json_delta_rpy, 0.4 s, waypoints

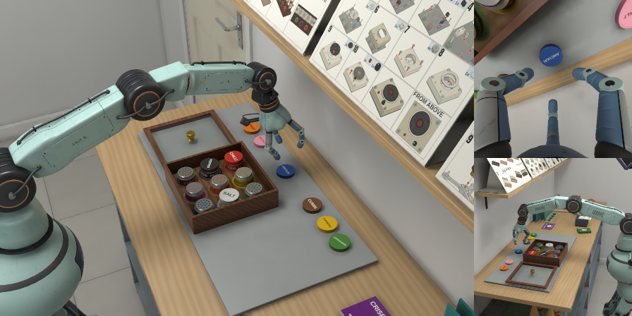R 754 45 975, 26 -12 -96, 86 49 17, 70, tips 0 -43 147, 38 22 147, -37 22 147. Base. Camera 123 -1206 2052, 28 73 -62, 92 -39 -5

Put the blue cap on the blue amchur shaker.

{"arm": {"position": {"x": 8.9, "y": -7.3, "z": -7.9}, "rotation": {"roll": -2.5, "pitch": 0.1, "yaw": 1.7}, "thumb": {"thumb_x": 0.0, "thumb_y": -0.3, "thumb_z": 0.0}, "index": {"index_x": 0.4, "index_y": -0.1, "index_z": 0.6}, "middle": {"middle_x": 0.2, "middle_y": -0.2, "middle_z": 0.1}}, "base": {"forward": 0.1, "left": 0.2, "turn_left": 0.0}}
